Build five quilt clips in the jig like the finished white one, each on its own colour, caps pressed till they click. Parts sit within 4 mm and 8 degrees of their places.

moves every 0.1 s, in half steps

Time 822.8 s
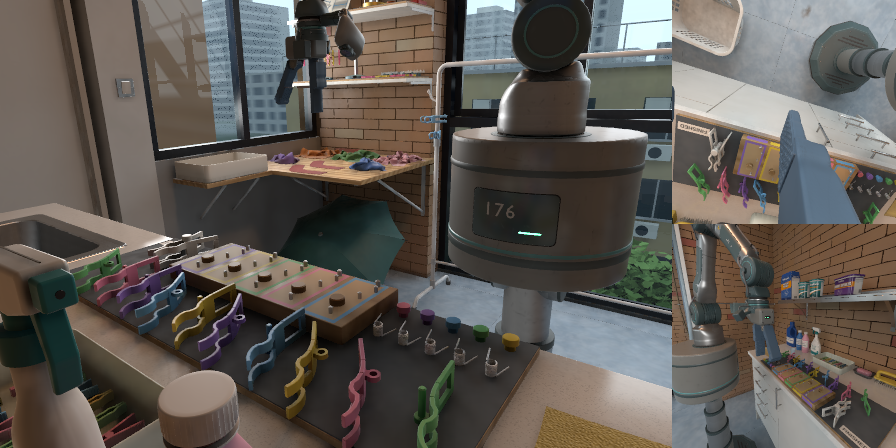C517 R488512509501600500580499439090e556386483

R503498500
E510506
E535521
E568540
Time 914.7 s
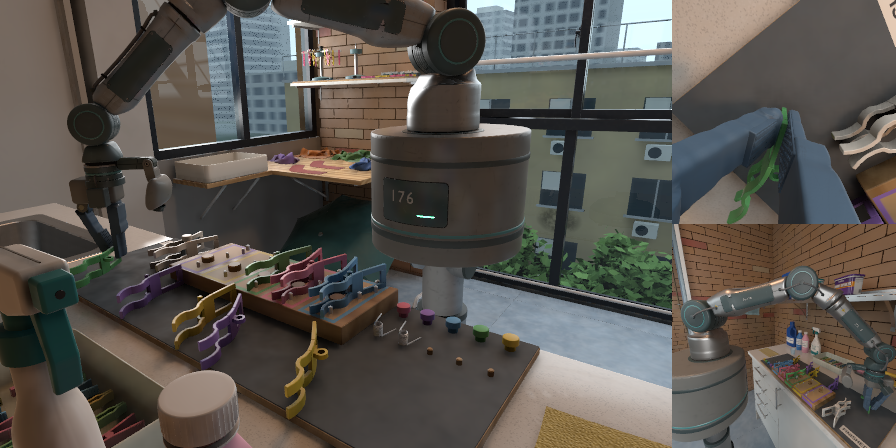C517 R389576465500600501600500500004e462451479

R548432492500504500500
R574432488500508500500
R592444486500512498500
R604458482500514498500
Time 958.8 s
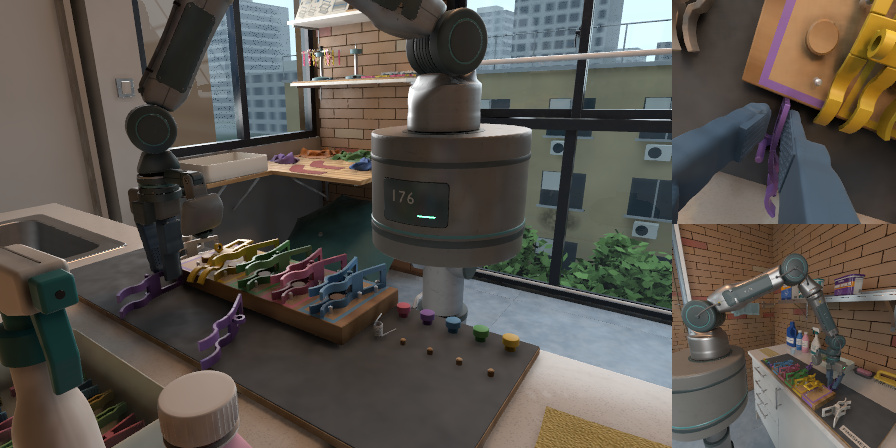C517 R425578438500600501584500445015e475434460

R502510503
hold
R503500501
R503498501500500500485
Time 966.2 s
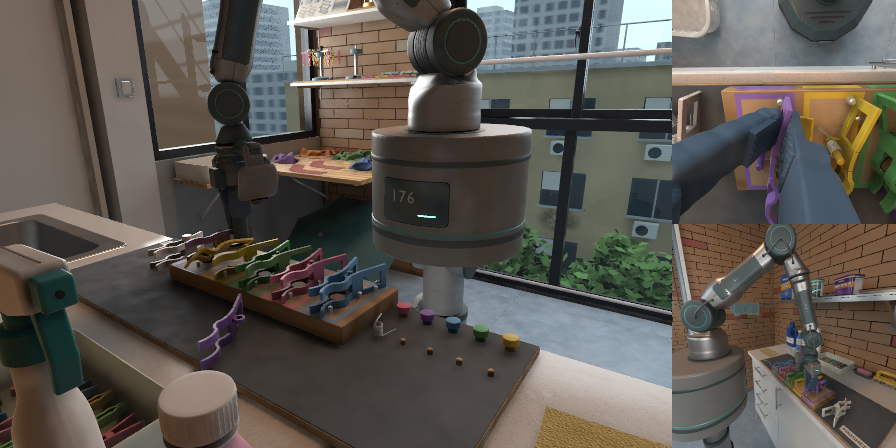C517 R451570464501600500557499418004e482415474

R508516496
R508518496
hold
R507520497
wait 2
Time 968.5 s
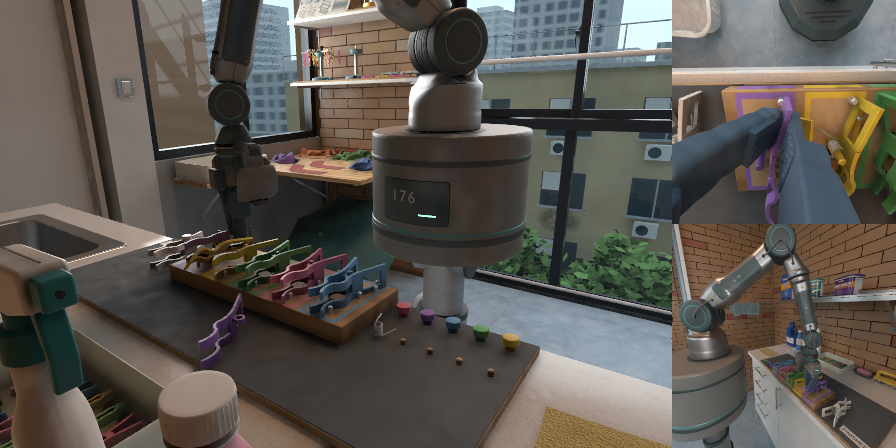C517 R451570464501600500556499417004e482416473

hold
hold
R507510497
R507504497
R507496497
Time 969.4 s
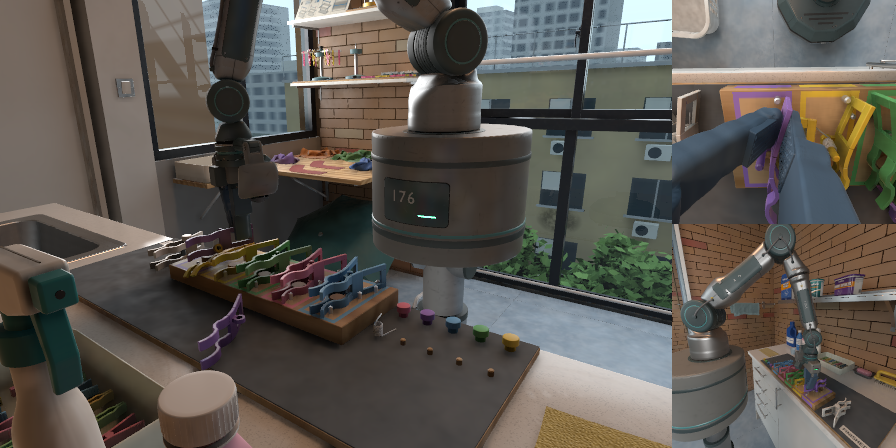C517 R452569463502600500556499417004e483414474

hold
hold
hold
R502506501
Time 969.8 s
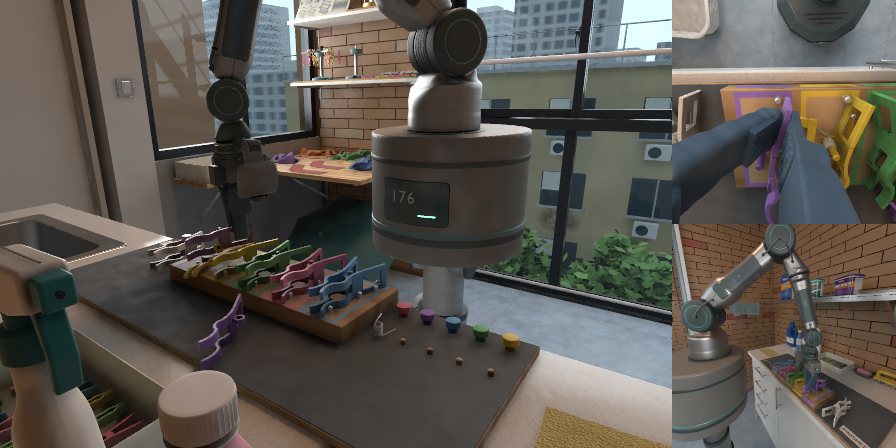C517 R452568463502600500556499417004e483414474

R502514501
R503516499
R506518499
R507518497
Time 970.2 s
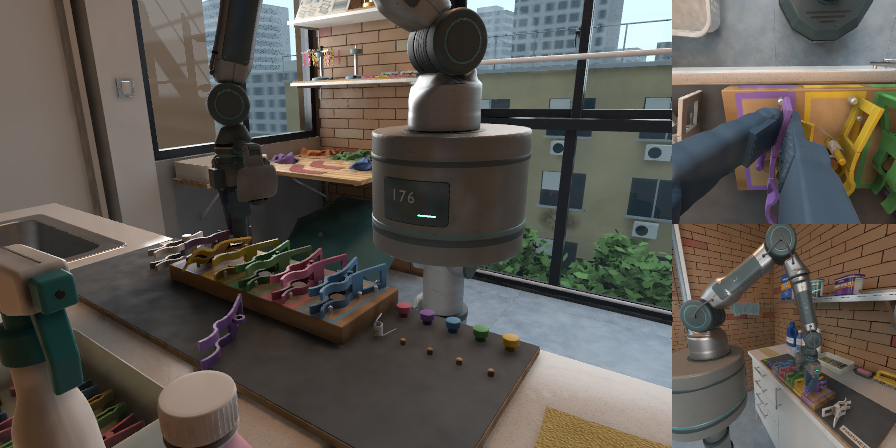C517 R451570464502600500556499417004e482416473

R508518498
hold
R508520498
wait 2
R508512498
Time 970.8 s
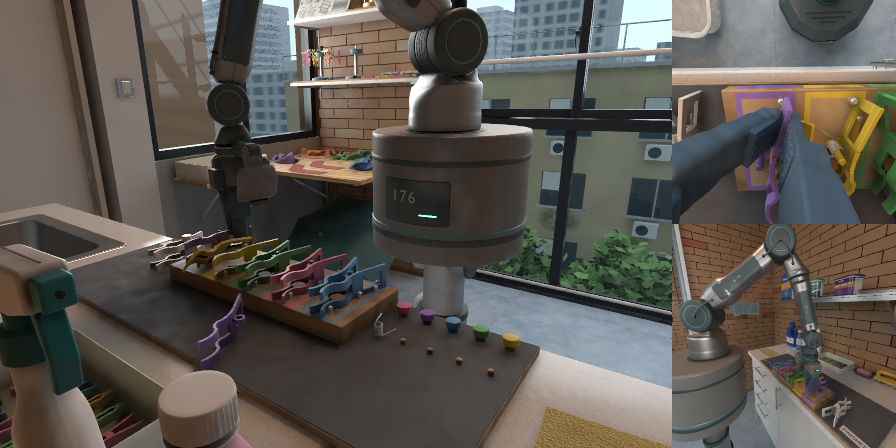C517 R451570463501600500556499417004e482416473

R508504498
R508496498
R508490498
R508488498
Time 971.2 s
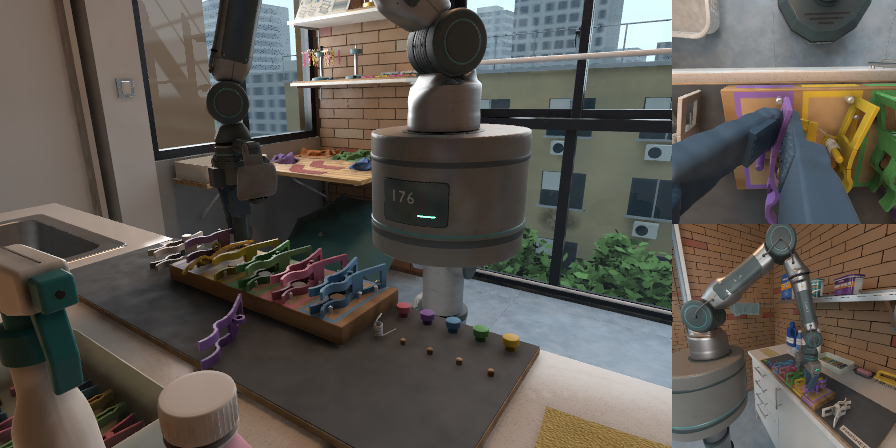C517 R452569463502600500556499417004e483415473

hold
R502494501
hold
hold
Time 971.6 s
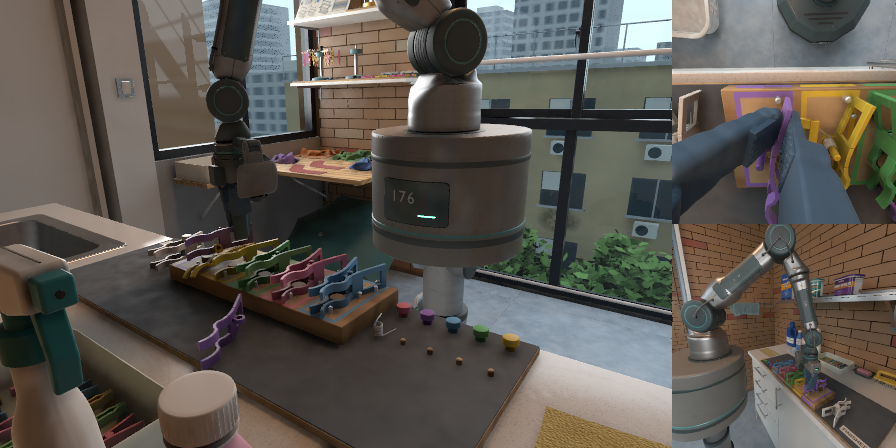C517 R452568463502600500556499417004e483414474

hold
R504506501501498498500
R504514501
R503516500
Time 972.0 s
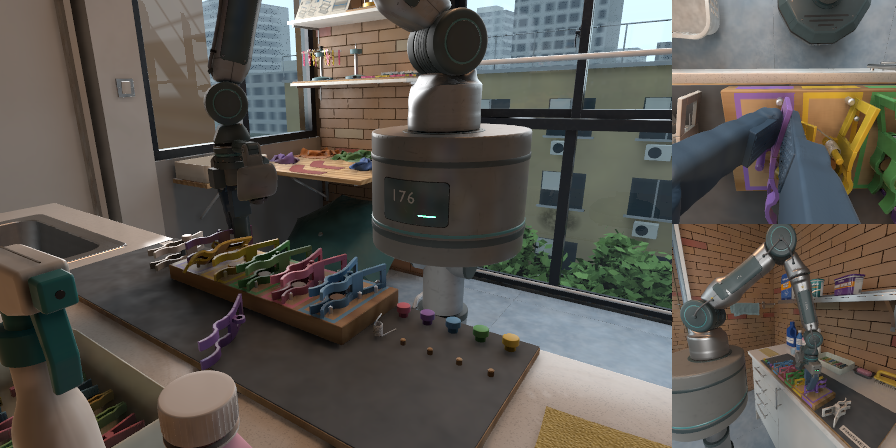C517 R451570463503600501557499418004e482415473

R506518499500500500500
R508516496
R510518497
hold
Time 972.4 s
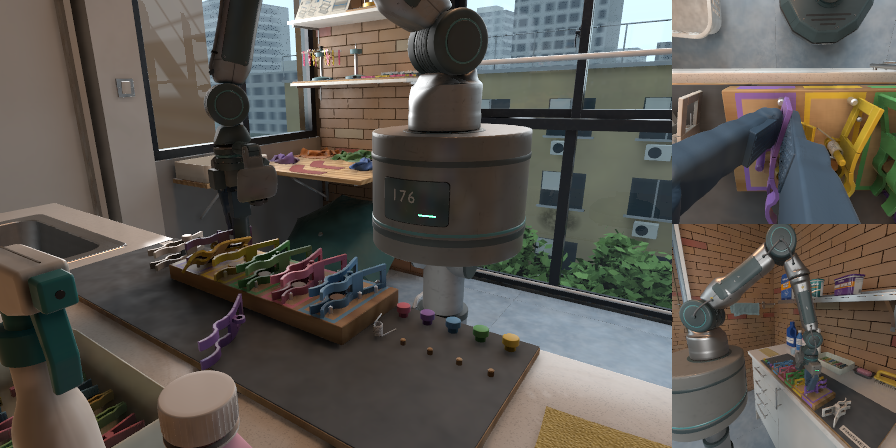C517 R451570464502600501557500418004e482416473

hold
R508520499
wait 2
R510512497
R510504497
R510496497
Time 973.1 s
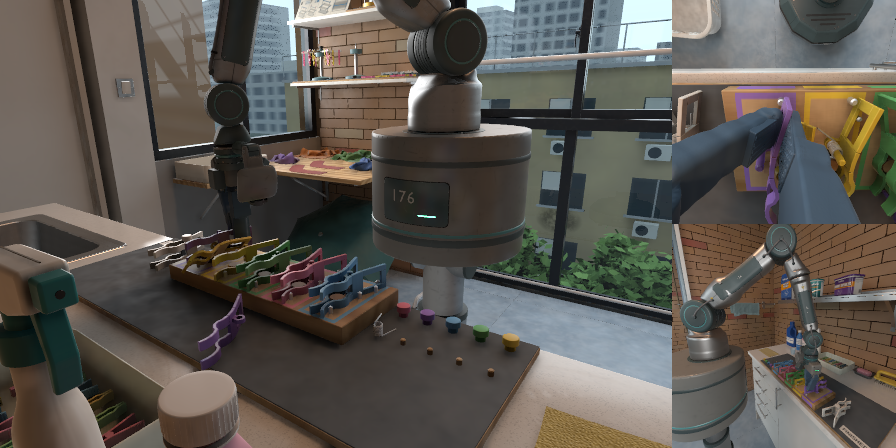C517 R451570463502600501557500418004e482416473

R510490497
R508490499
R506492502
hold
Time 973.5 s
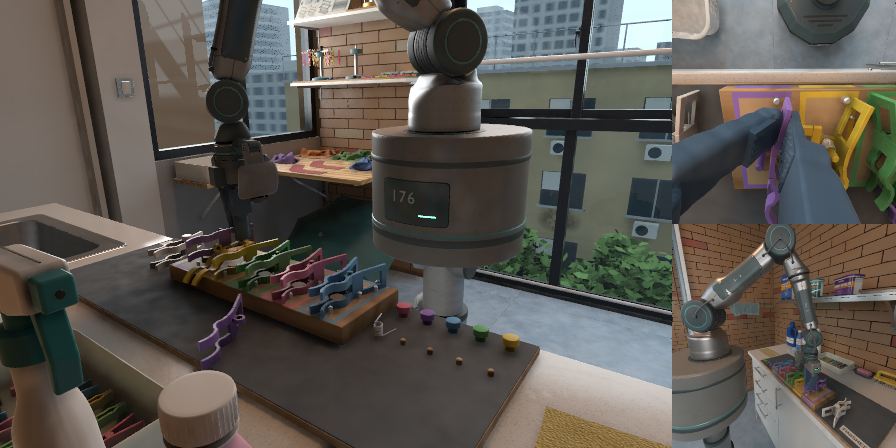C517 R452568463503600501557499418004e483415473

hold
hold
R503496500
hold
hold
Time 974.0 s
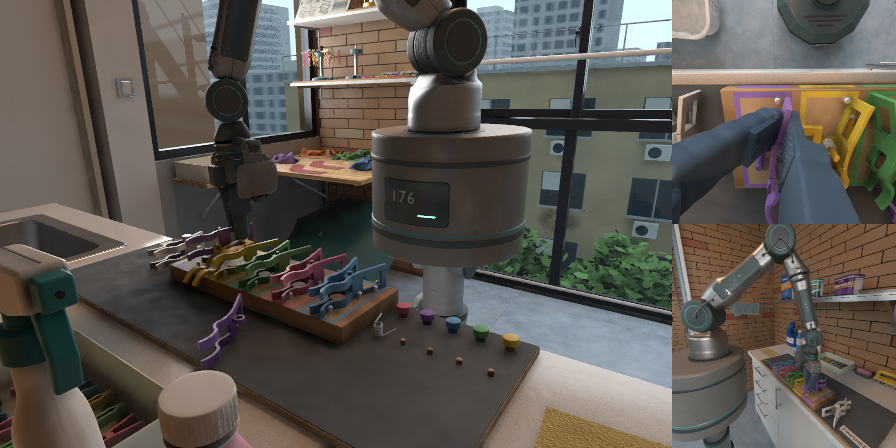C517 R452568463503600501557499418004e483414473

R500486503
R499474502
R501458496
R503450482
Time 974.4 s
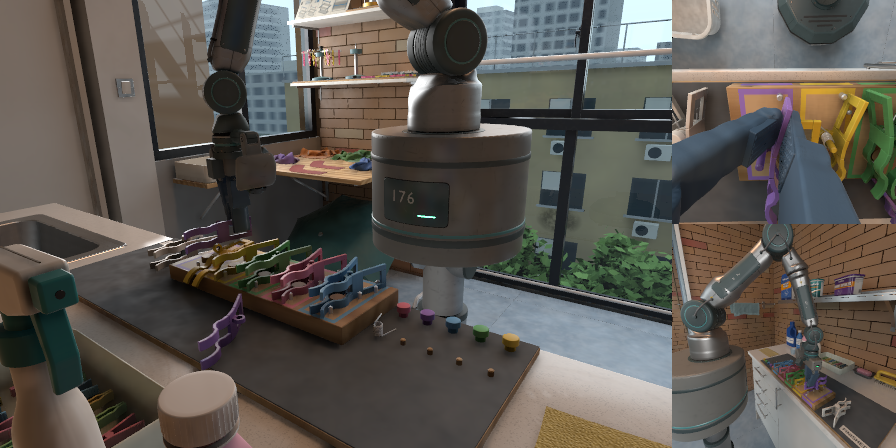C517 R452564463503600500557499418004e486411474

R500454451
R501468422
R500486402
R500498395500500500500
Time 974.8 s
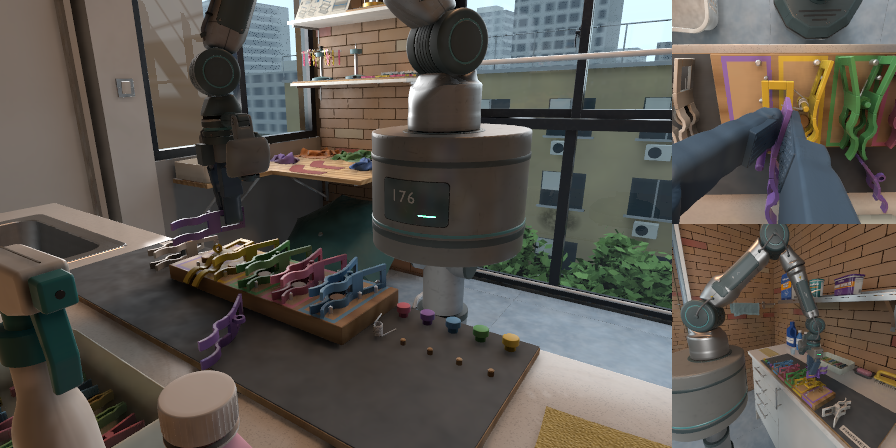C517 R451557448503600501557499418004e491409467

R500510395
R501520398
R501534405
R499544411
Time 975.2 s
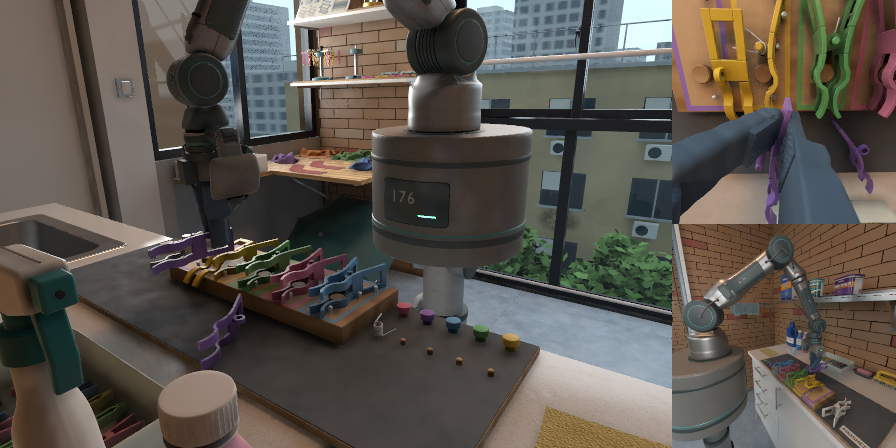C517 R450562427503600502557500418004e491416454

R501556430
R502564452
R502558477
R502544494
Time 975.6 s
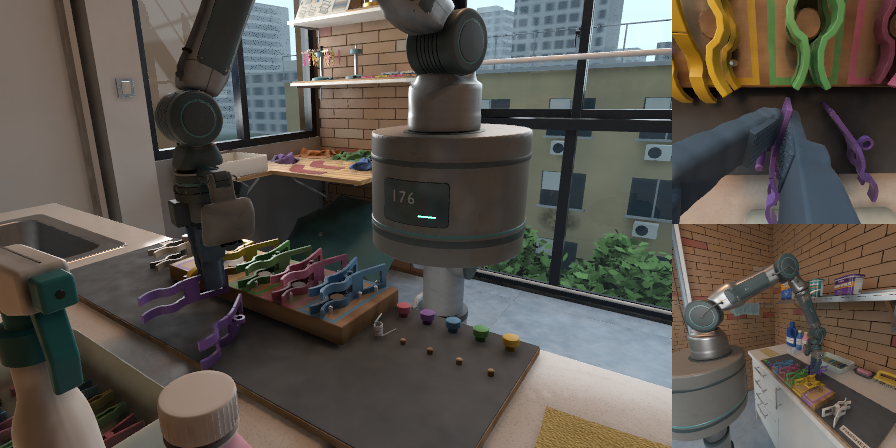C517 R450574415503600502557500418004e488428445

R502528501
R502518504
R502510501
R502506501
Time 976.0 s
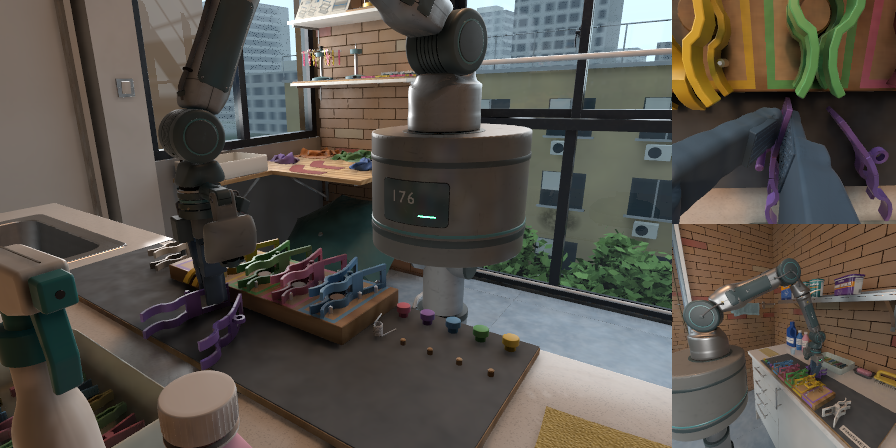C517 R450579415503600501557499418004e486432444

hold
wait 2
R503498500500500500510
R503498500500500500509
hold
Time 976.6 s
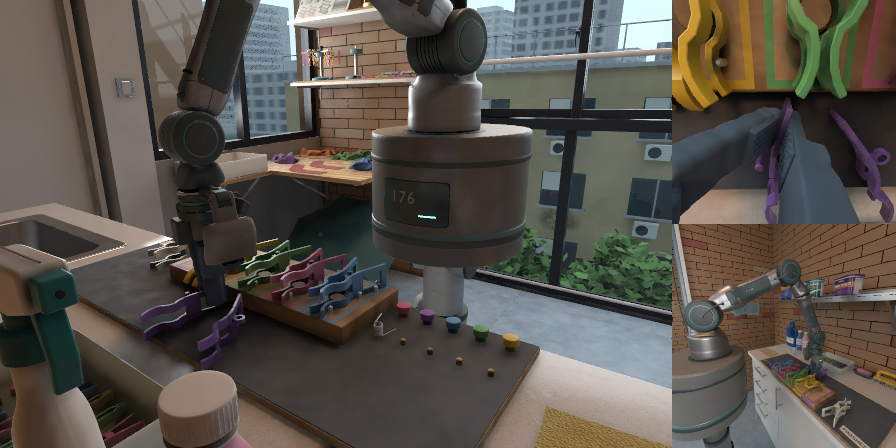C517 R450580415503600501557499418009e486432444

hold
hold
hold
R503490502
R504480501
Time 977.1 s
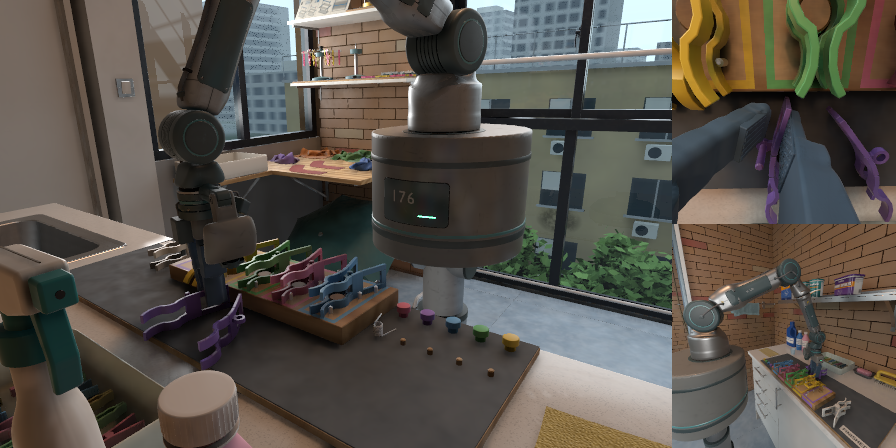C517 R450579415503600501557499418015e487432444

R506458499
R506434499
R502424504500504500531
R500432510499510502500
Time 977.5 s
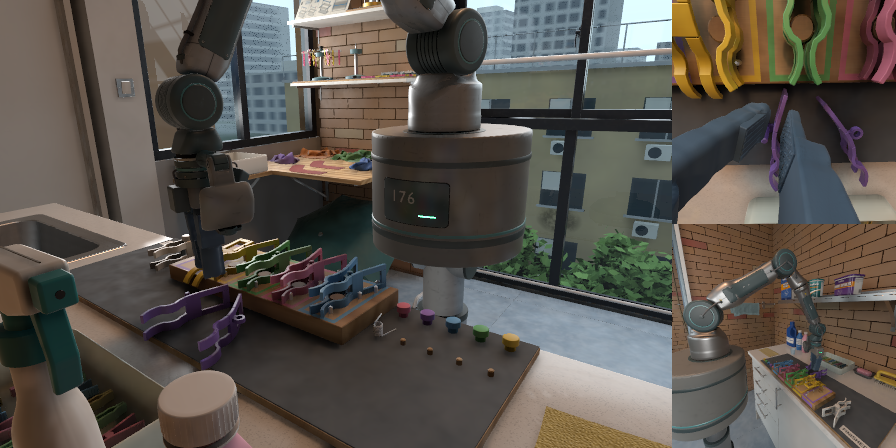C517 R450566415503600501555499417021e491423447

R498450518501526503500
R494468524498550506500
R492480530496566507500
R492486534497570507500
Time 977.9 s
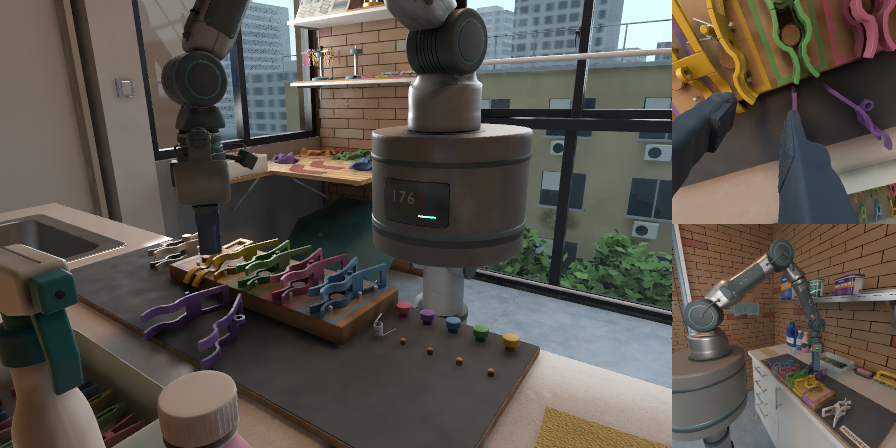C517 R448560421498600499520499402046e493416452

R493490531500570508500
R494492529501572508500
R494494530502572508500
R492494531503572508500
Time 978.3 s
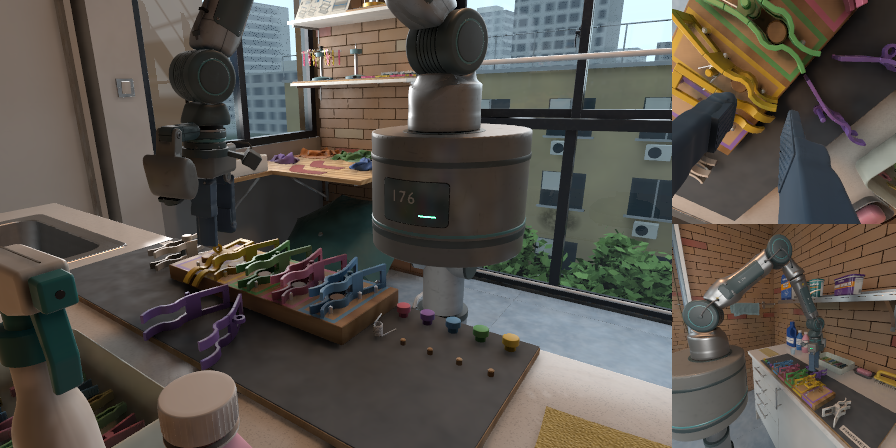C517 R446559427493600502468500405046e494414455

R494494533504572509500
R494494533504572509500
R496496533504572507500
R496498534506572505500
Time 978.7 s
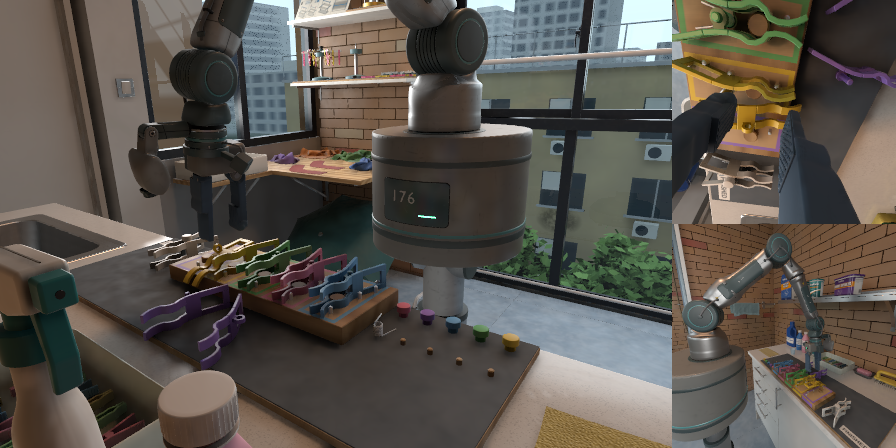C517 R444558434491599510424500435046e493413456

R496498533508570506500
R496500532509570504500
R497500533508572502500
R497502533507572503500
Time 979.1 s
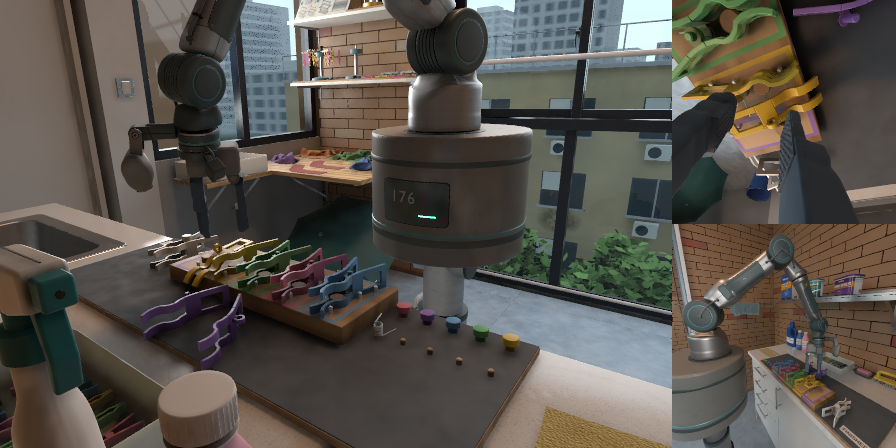C517 R443559441497598519402500482046e491415456

R498502532508572502500
R498504530508572499500
R498506530508570498500
R498512529510570499500
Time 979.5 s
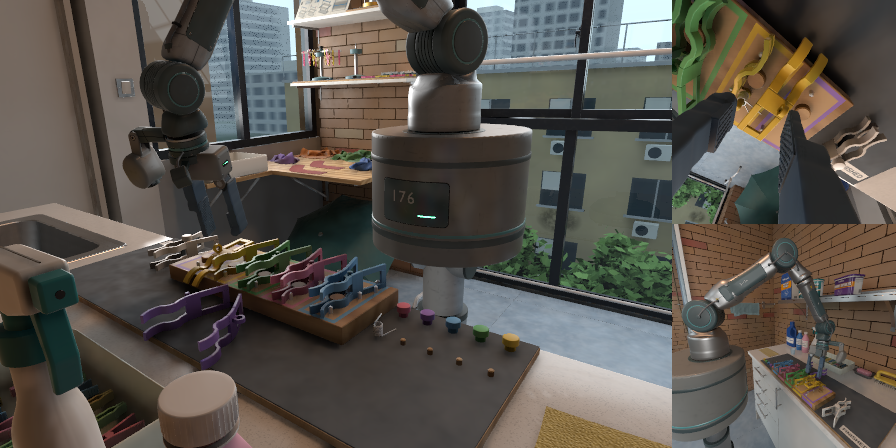C517 R442561448509597524406500534046e486419458

R499516525508562498500
R502520519506548498500
R502518515503532498500
R503514508502514499500
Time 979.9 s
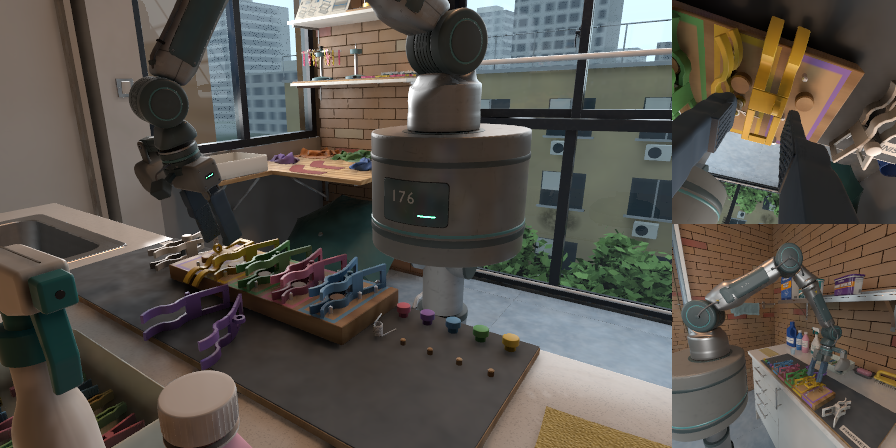C517 R442565451519595523422500562046e481425460

R502508503500504500500
R503502500
hold
hold
R502506503
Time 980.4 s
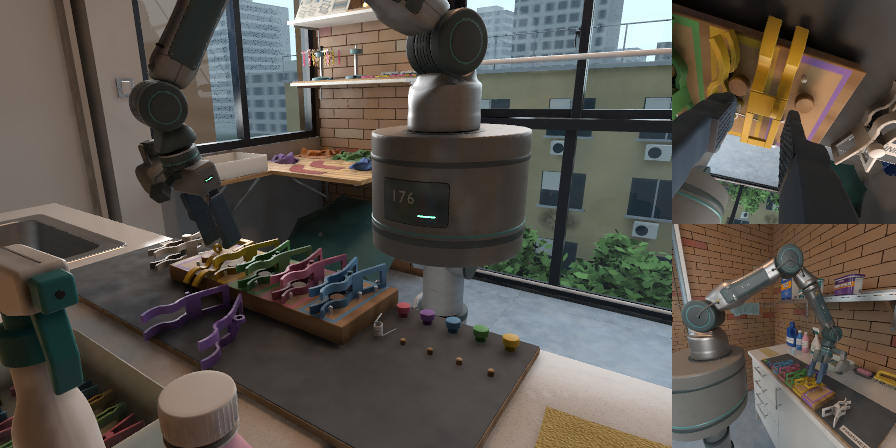C517 R442566451519595523422500562046e480426460

R504516505498500501500
R502522503
R503522500
R503518500
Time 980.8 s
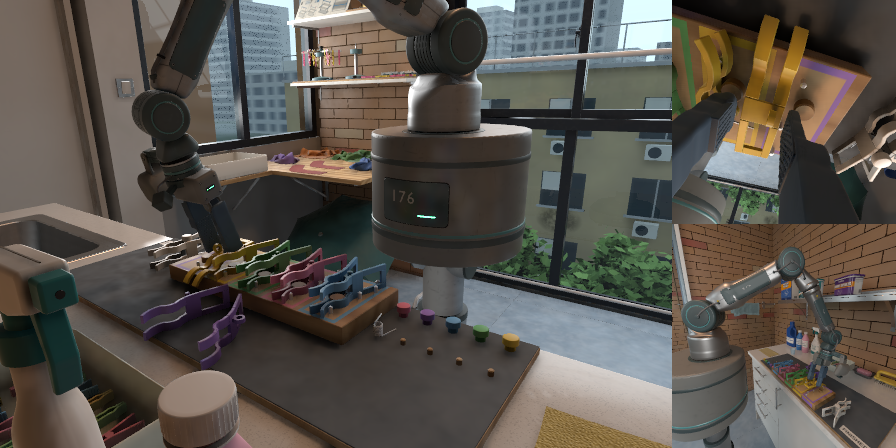C517 R442571452519596523422500563046e478429460

R503514500
R503508500
R503506500
hold
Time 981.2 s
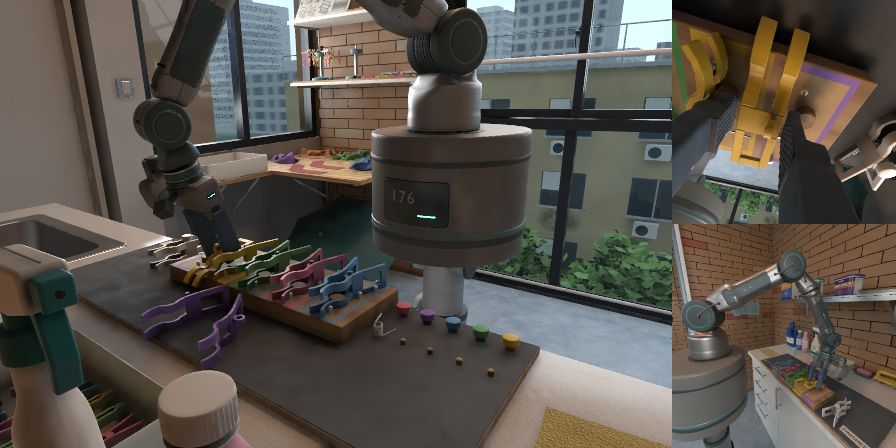C517 R442573452519596523422500563046e477431460

hold
R503498500500500500486
hold
hold
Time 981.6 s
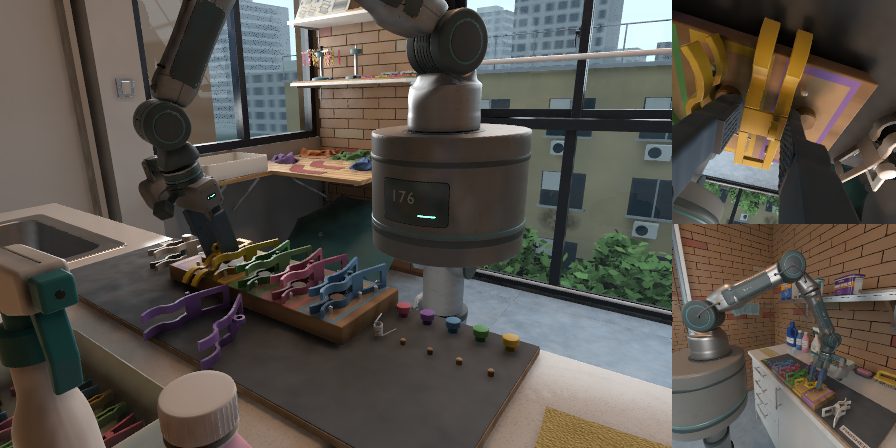C517 R442573452519596523422500562039e477431459

hold
hold
R504486502
R503470500500500500490
R494458492498500501500
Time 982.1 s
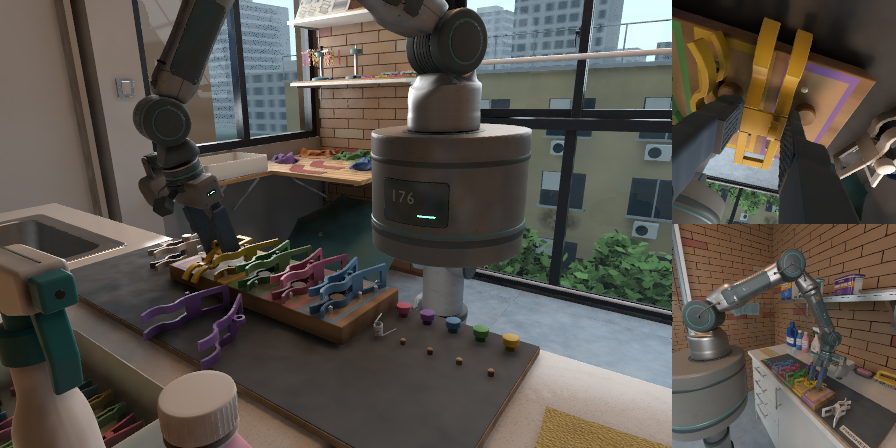C517 R442571452519596523422500562039e478429460

R481454482495500504500
R453466463490500510500
R428480445484500515500
R416502434481498518500
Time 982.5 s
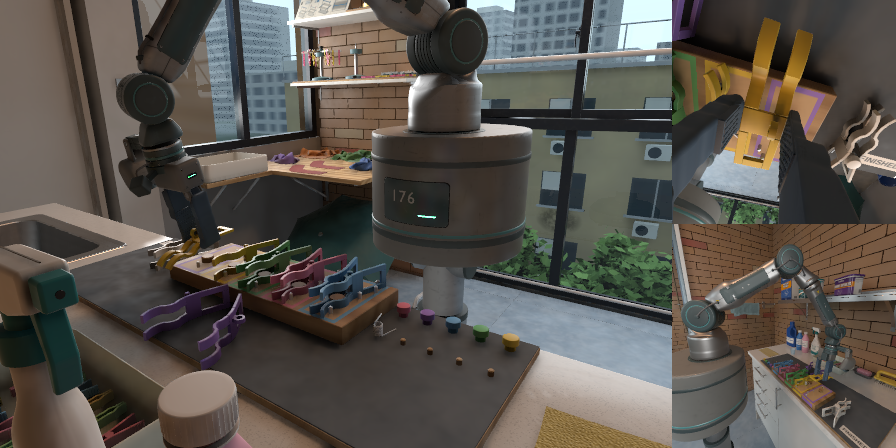C517 R432564444512598516422500562039e479427460

R415520432478498520500
R430542443480498520500
R448556459484498518500
R473554478489498511500
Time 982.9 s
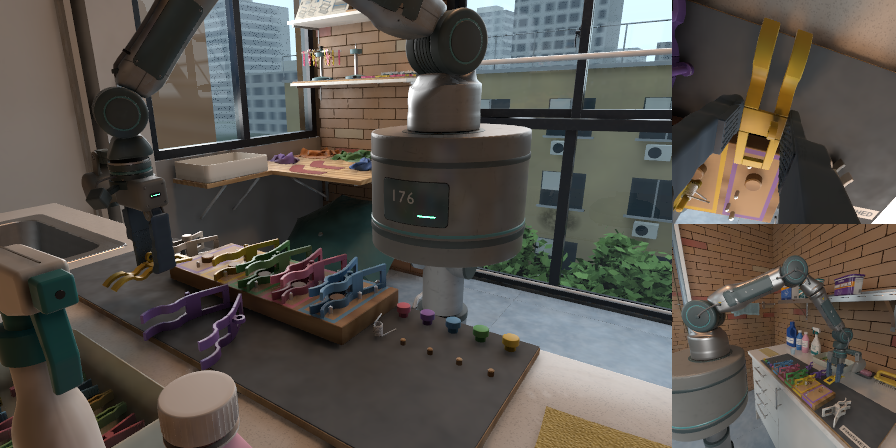C517 R416573432500600504421498561039e475437458

R491542492
R502526499
R503514500
R503504500
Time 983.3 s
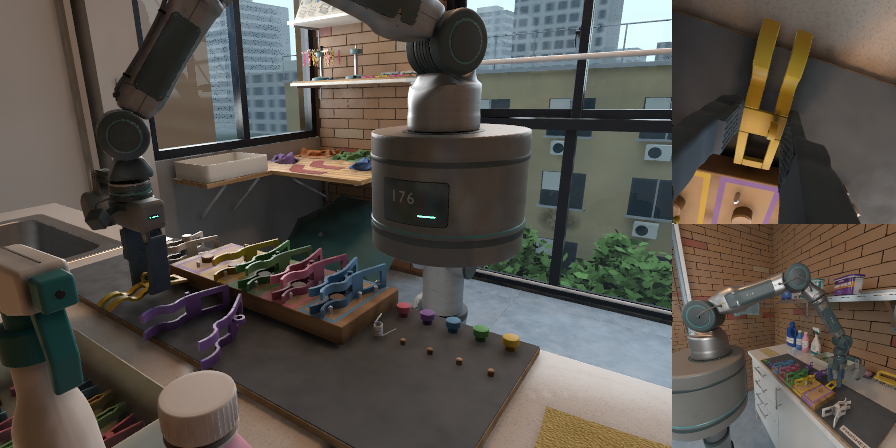C517 R415580431498600501421498561039e473442457

R503500500
hold
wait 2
R496500508498502501500
R487506515
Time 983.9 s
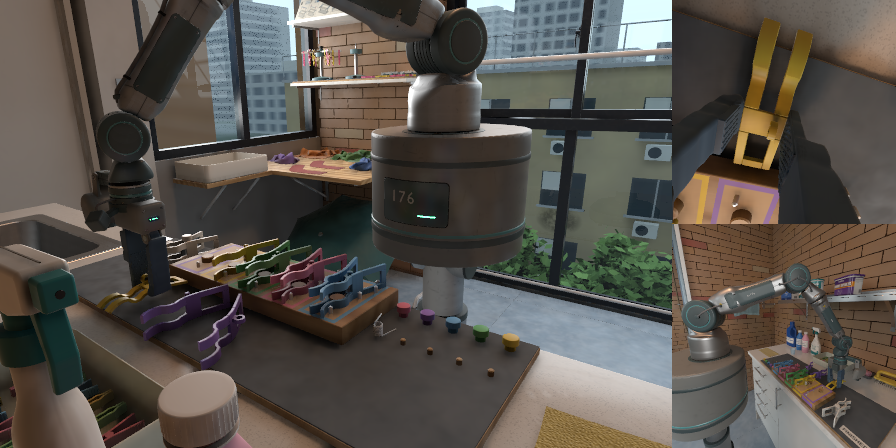C517 R414580432498600501421497562039e472442458

R485508517501502502500
R489510511
R497508505
hold
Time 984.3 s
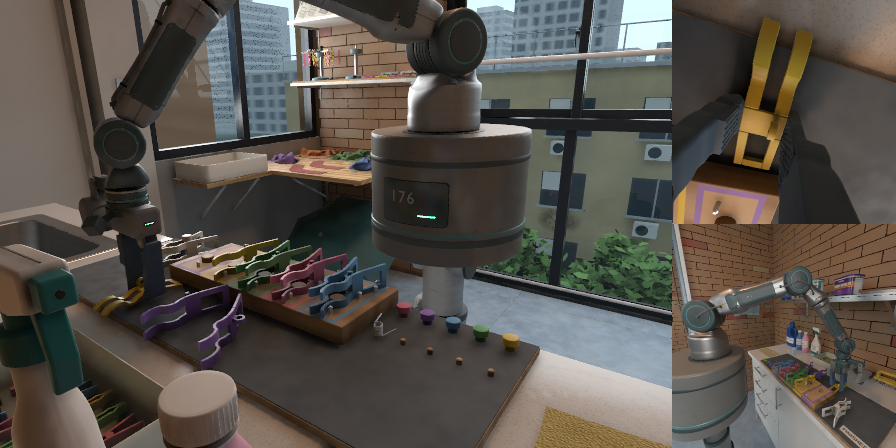C517 R411583434497600502422497562039e471445459

R504500502
R503498500500500500510
R503498500500500500508
hold
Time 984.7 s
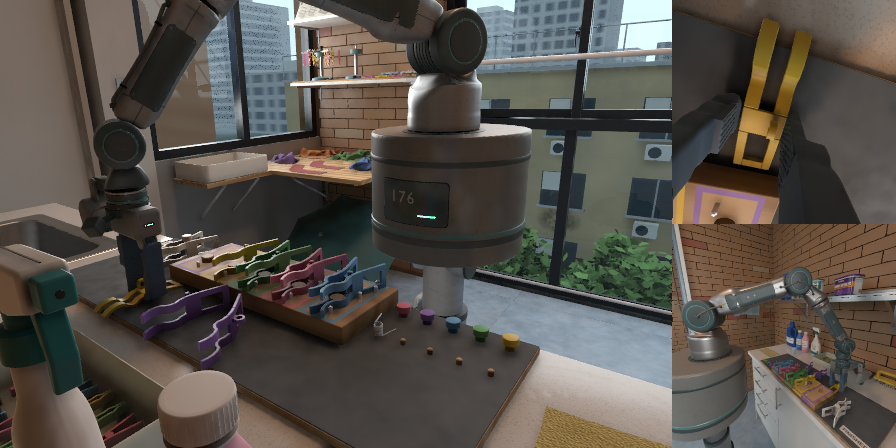C517 R411583434497600502422497562049e470445459

hold
hold
R498492501496500495500
R494488499491500489500
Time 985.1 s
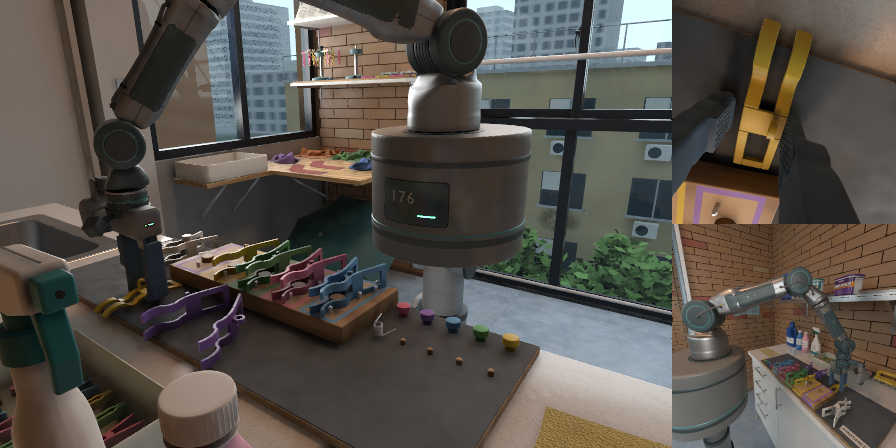C517 R411583434498600501422498562047e470446459

R493486498486500483500
R496488495481500476500
R498490494479500473500
R499494496476500473500
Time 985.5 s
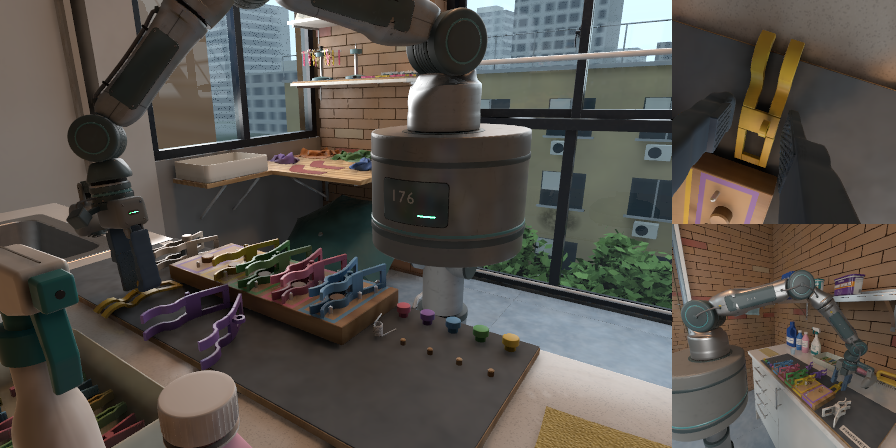C517 R410581433514598489423518561047e466451465

R500496497477500475500
R502496499481500476500
R504496499488498484500
R503496500493500491500
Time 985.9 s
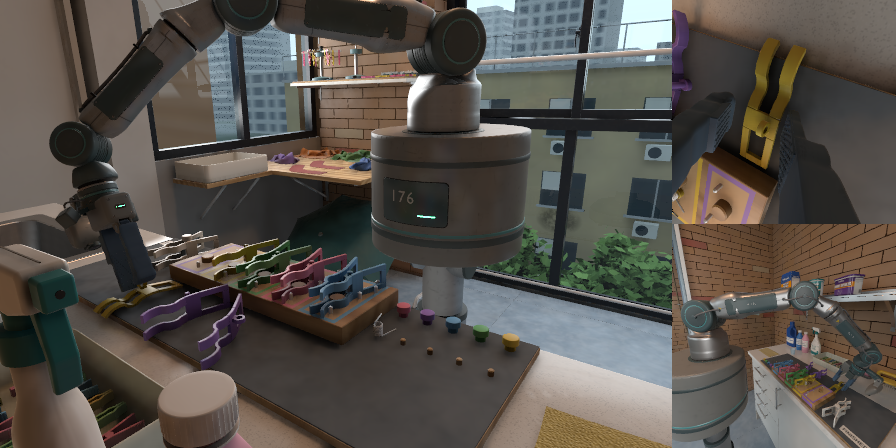C517 R409581433530592476428539557047e462461470

R503496500
hold
hold
R506500498498500501485
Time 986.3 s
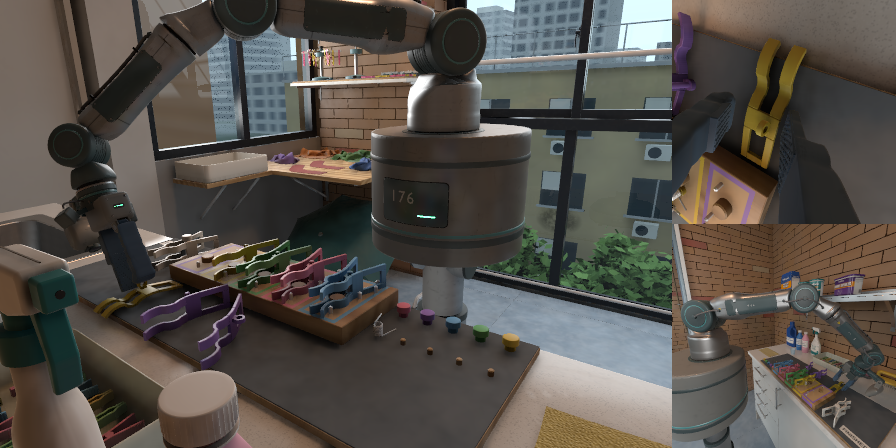C517 R409581433532591474429541557047e461462470

R506504498
R508502497
R508498497
R509496495
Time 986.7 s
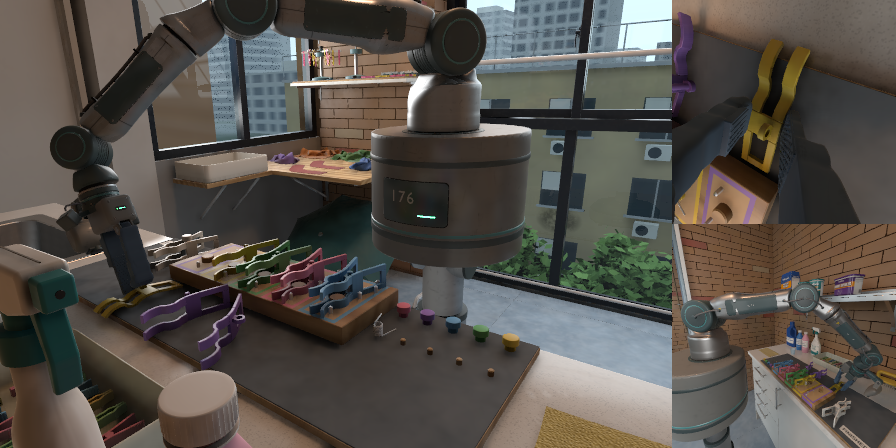C517 R410582432531591474428541557032e461462470

R509496495
R509498495
R509498495
R512498496
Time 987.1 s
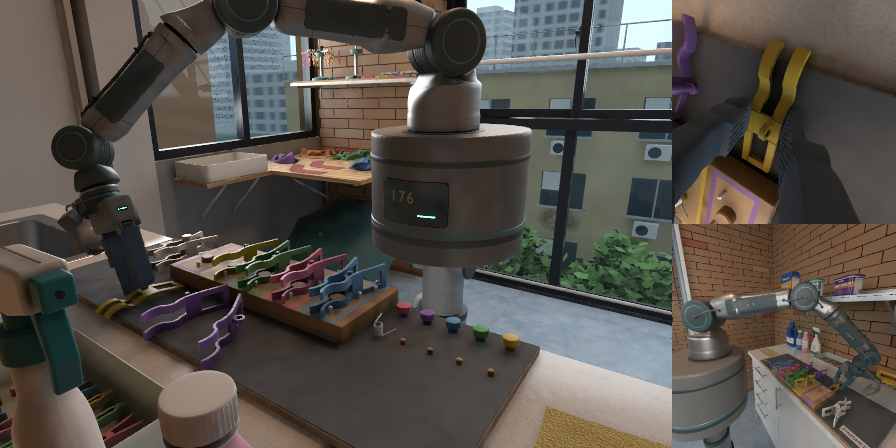C517 R411581431531591474428541557032e462461469

R513498494
R512496493
R511492494501500502500
R511490494
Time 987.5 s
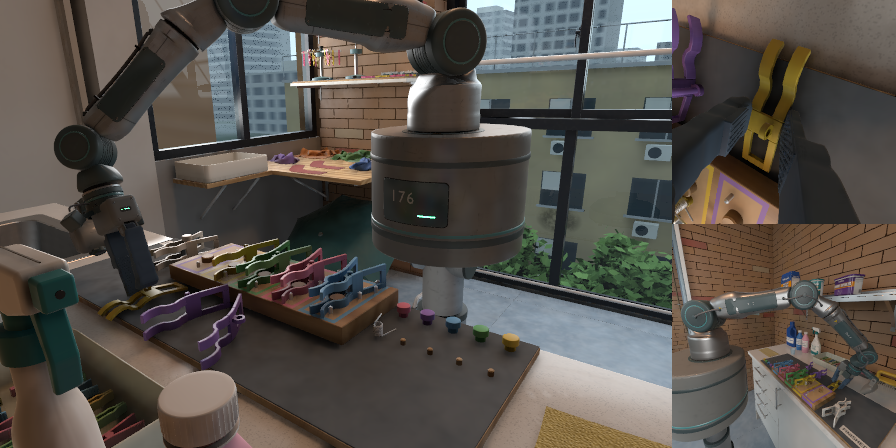C517 R413581429531592474428540557032e463460468

R511488494502500503500
R511488494505500506500
R512488493507500509500
R513488494509500511500
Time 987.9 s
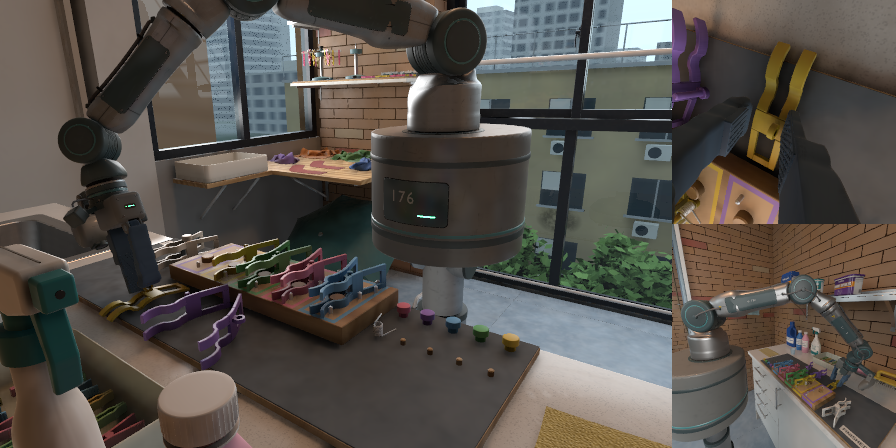C517 R415579428526594478426534558032e465454466

R512488496509500511500
R509488495509500511500
R511490494509498511488
R511492494509500511500
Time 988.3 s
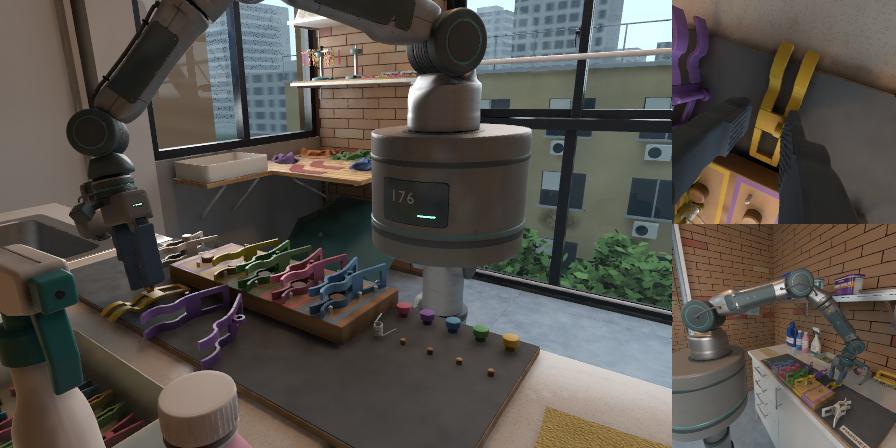C517 R416578427519597484424524560032e468448463

R511492494509500511500
R509492495509500511500
R509494495509500511500
R511494494509500511500
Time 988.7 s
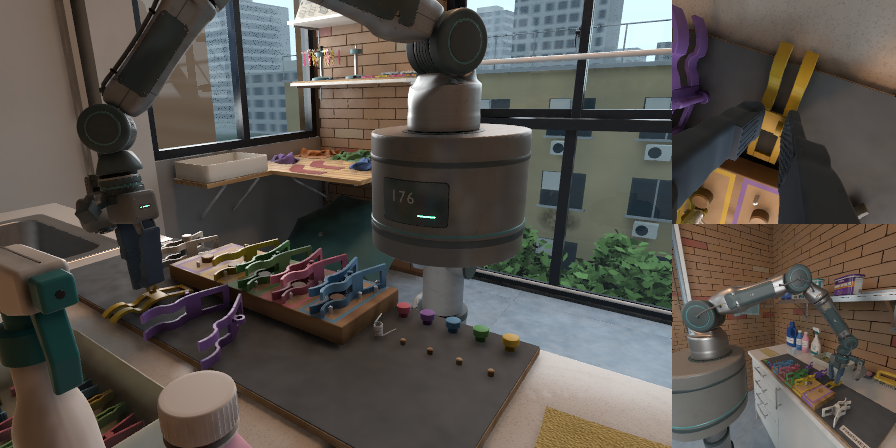C517 R418577425511599491422514561020e471443459

R512494493509500511500
R513494495509500511500
R511494494509500511500
R511496494509500511500
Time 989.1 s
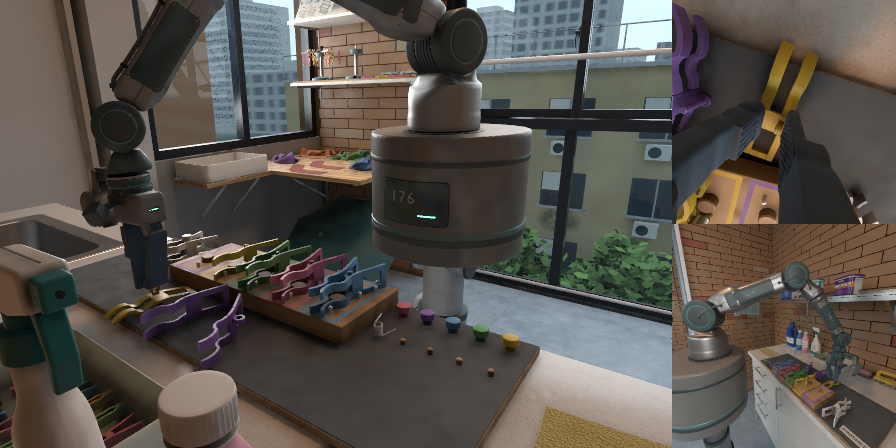C517 R420576424503600497422504562020e474440456

R512498493507500509500
R512498493
R511498494
R508498497
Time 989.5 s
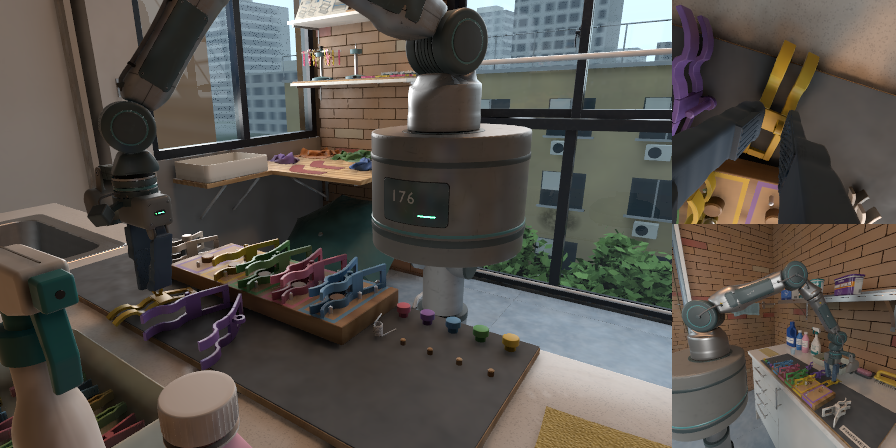C517 R421576423499600500421500562020e476438453

R506498498500500500506
R501498502
R500496503
R498486504
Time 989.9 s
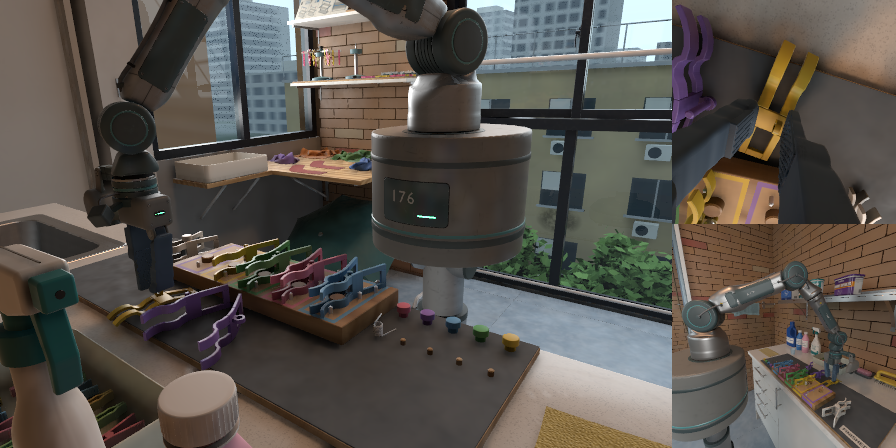C517 R421576423500600500421500562026e476438453

R500474503
R504472502
R506476501
R503484500
